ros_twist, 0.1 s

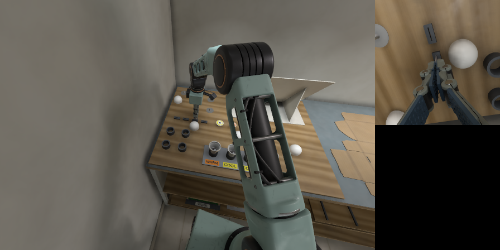R 573 317 78, 8 2 -100, -99 -14 -8, 0. Base. Camera -7 161 693, 61 22 -77, 34 -94 0

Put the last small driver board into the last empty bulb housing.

twist: {linear: {x: -0.021, y: -0.156, z: 0.091}, angular: {x: -0.02, y: 0.02, z: 0.00}}
gripper: {position: 0.000}
cmd_vel: {linear: {x: 0.000, y: 0.000}, angular: {z: 0.00}}
